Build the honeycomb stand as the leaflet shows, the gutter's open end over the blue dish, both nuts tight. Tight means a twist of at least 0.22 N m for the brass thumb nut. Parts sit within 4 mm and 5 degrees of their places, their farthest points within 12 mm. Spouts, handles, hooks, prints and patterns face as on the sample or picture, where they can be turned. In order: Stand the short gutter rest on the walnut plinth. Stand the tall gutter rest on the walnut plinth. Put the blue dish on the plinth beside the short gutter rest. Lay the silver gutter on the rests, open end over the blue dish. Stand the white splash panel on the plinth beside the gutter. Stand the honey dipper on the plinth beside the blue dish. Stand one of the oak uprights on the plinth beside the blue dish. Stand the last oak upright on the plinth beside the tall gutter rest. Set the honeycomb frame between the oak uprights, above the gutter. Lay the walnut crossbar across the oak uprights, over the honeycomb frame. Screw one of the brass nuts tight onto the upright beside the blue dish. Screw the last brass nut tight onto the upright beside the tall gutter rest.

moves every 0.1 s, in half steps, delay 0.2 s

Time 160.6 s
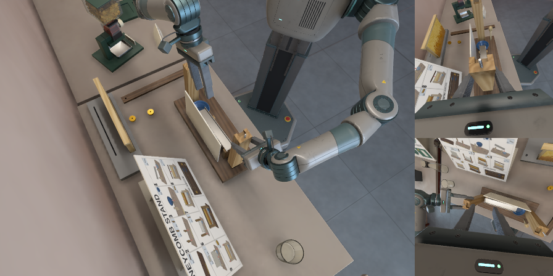C565 R499674374520594472445534576053e451654457 L532725354465570562587499550054e629670357

R505498502 L505500502
L505504502
L504508501
L504510501
L504512501
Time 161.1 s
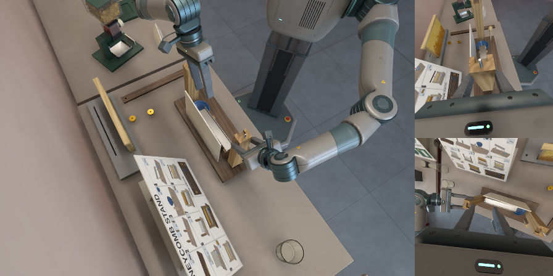C565 R499674374520594472445534576053e451654457 L532725354465570562587499550054e629671357

L503512503
L503512503
L503512503
L503512503
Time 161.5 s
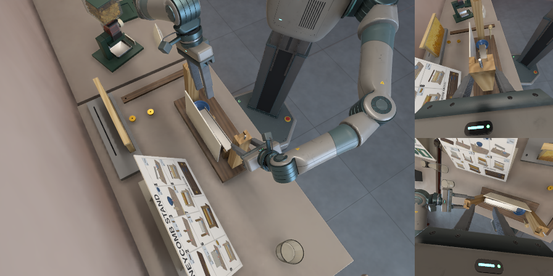C565 R499674374520594472445534576053e451654457 L532728354465570562587499550054e629672357

L503516503
L503518501
L503520501
L503496501
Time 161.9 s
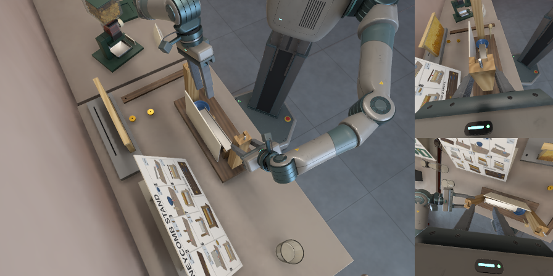C565 R499674374520594472445534576053e451654457 L532729354465570562587500550054e628673357

hold
hold
hold
hold
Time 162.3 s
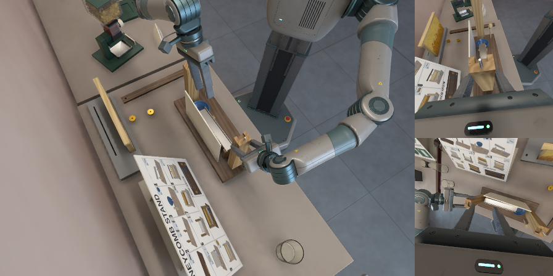C565 R499674374520594472445534576053e451655457 L532730354465570562587499550054e628674357

hold
L503492503
L503496503
L503502503
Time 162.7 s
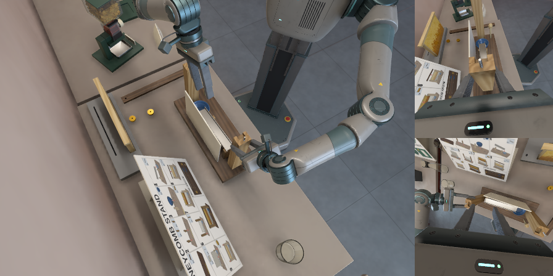C565 R499674374520594472445534576053e451654457 L532730354465570562587499550054e629673357

L503506503
L503512503
L503516503
L503522503
L503526503
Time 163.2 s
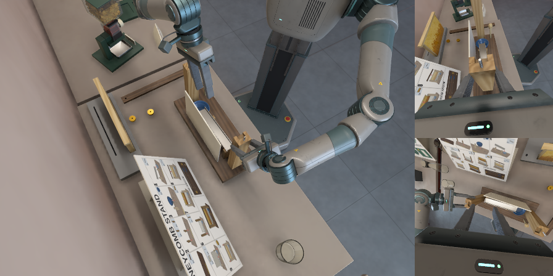C565 R499674374520594472445534576053e451654457 L532730354465570562587499550054e628673357

L503528503
L503528503
L503526503
L504526505
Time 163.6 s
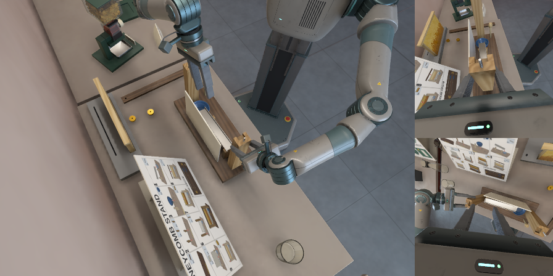C565 R499674374520594472445534576053e451655457 L532732354465570562587499550054e628675358

L504526505
L503528503
L503534503
L503536503
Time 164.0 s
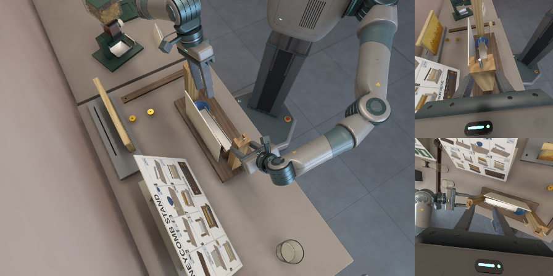C565 R499674374520594472445534576053e451654457 L532733354465570562587499550054e627676358

L503540503
L503542503
L503546503
L503548503
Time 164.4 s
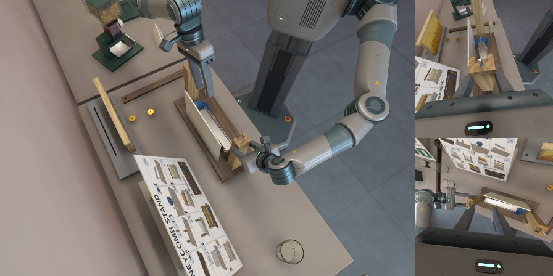C565 R499674375520594472445534576053e451655457 L532733354465570562587499550054e626676358

L503552503
L503554503
L503558503
L499500496
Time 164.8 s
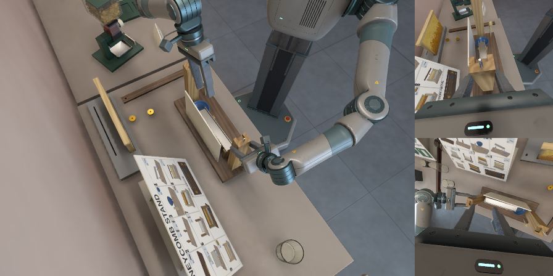C565 R499674375520594472445535576053e451655457 L532733354465570562587500550054e626676358

R498502494
hold
hold
hold
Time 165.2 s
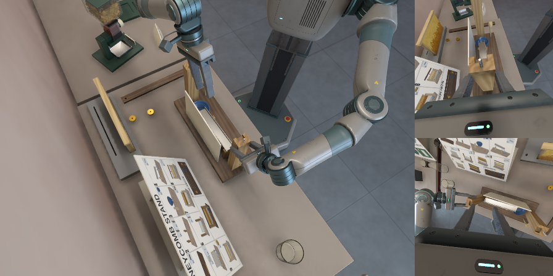C565 R499675374520594472445534576053e451655457 L532733353465570563587498550054e625676358

L506502504
L506502506495500504500
L510502509493500505500
L510502509
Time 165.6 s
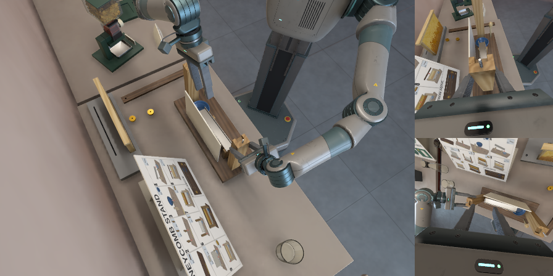C565 R499674374520594472445534576053e451654457 L532733353466570563587498550054e626676358

L509502507495500504500
hold
hold
hold
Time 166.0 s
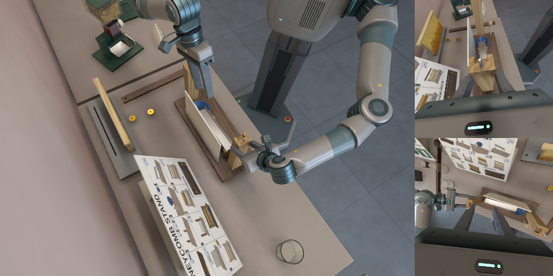C565 R499674374520594472445534576053e451655457 L532733354464571561587501550054e629676357

hold
L500502500
L497502499500500500500
hold
hold
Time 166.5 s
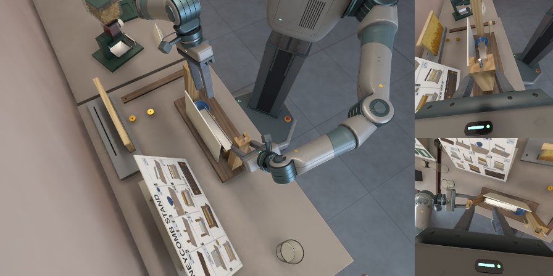C565 R499674374520594472445534576053e451655457 L532733354464571561587501550054e629676357

hold
L501502502498500501500
hold
hold
L503496501500500500500
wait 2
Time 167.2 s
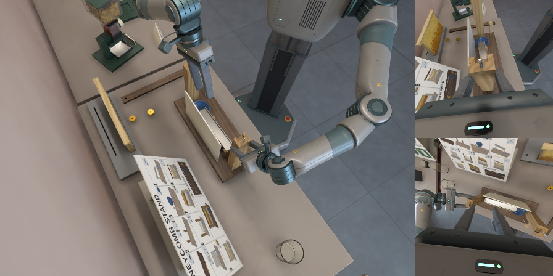C565 R499674374520594472445534576053e451655457 L532733354465570562587500550054e628676358

hold
hold
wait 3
L503498503500500500512
hold
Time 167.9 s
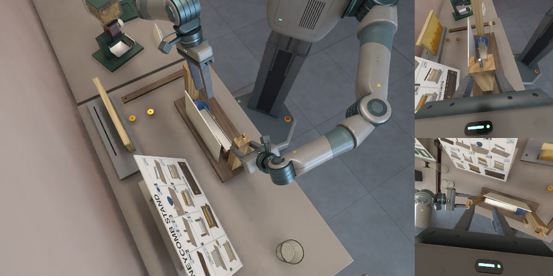C565 R499674374520594472445534576053e451655457 L532733354465570562587500550054e628676358

hold
hold
L504498501
L508488493498500501500
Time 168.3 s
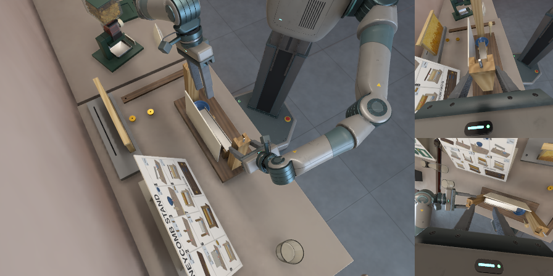C565 R499674374520594472445534576053e451655457 L532733354465570562587500550066e628676358

L513474483
L522448467
L530430458
L530428458
L523442469
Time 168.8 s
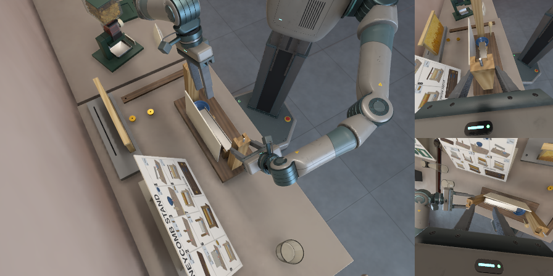C565 R499674374520594472445534576053e451655457 L534729350465571561587500550066e629672357

L515464482
hold
hold
hold
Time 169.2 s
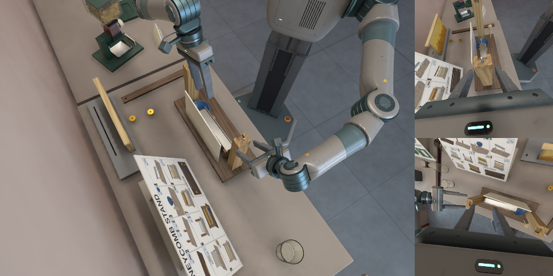C565 R499674374520594472445534576053e451655457 L537720345465571561587500550066e629668357

hold
hold
hold
L505498502
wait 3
R496504506498496501500 L508500504497496499500
R484512510496492501500 L514500504497492499500
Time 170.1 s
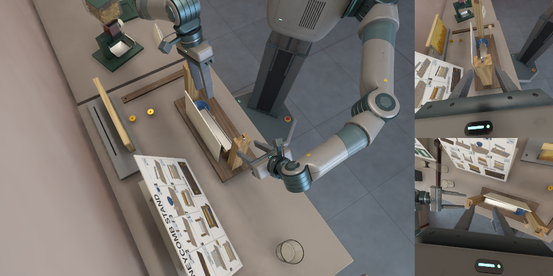C565 R499674374520594472445534576053e451655457 L537720345465571561587500550066e629668357

R461524516495486504500 L524500502496484495500
R438538524492478507500 L535500503494474494500
R418550531488470508500 L545500501492466490500
R403562537486464509500 L552500503490458491500
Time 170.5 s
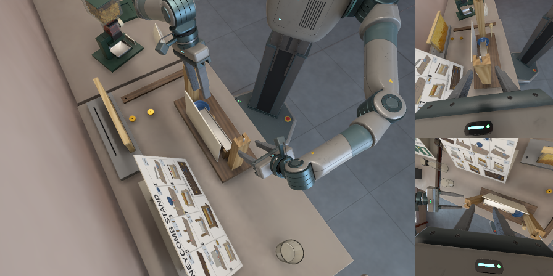C565 R494678376521594471439535571053e448657462 L540720345462573557583499556066e636667355

R393566540484462510500 L556498503490456491500
R389568539483460512494 L556498503491454493500
R387570540483460512500 L558498503493452492500e605470503
R389570539483460512500 L558498501494452494500e601468509
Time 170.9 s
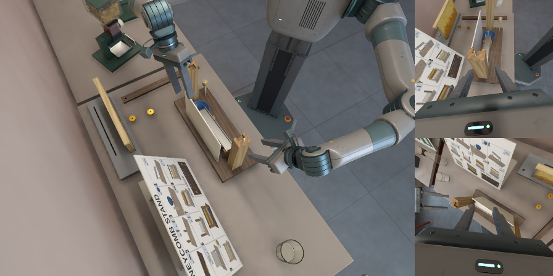C565 R477688381522592468425537554047e442665476 L548720345454578543567499574066e656664353

R389570539484462514500 L559498500494452496500
R389568539484462514500 L560498502495452498500
R389570541484462514500 L560498502496452499500
R388570542484460514500 L560498502496452501500
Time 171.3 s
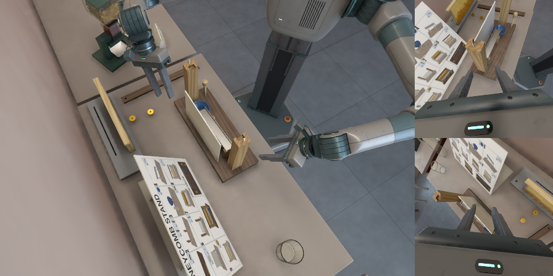C565 R459700387523591465412535533047e439670491 L557721344448581526545500589066e673659355

R388570542482460515500 L558498501496452501500
R387568540483462517500 L559498500497452503500
R389568539483462517500 L558496501496452506500
R389570539483462517500 L560496502496452508500e572480530
